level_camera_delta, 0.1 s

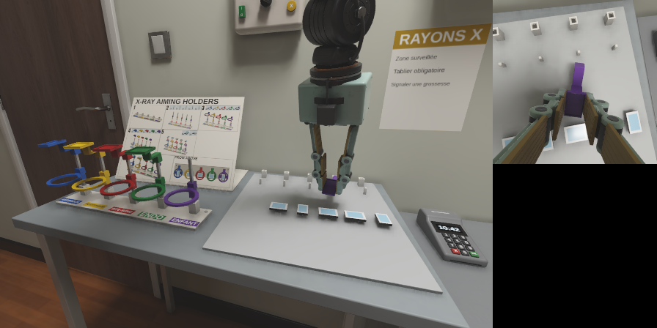R 203 211 506, 15 97 21, 84 -1 -55, 29. Camera 284, 0 31 95, 100 1 0

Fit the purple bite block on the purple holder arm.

R457473480492496504471
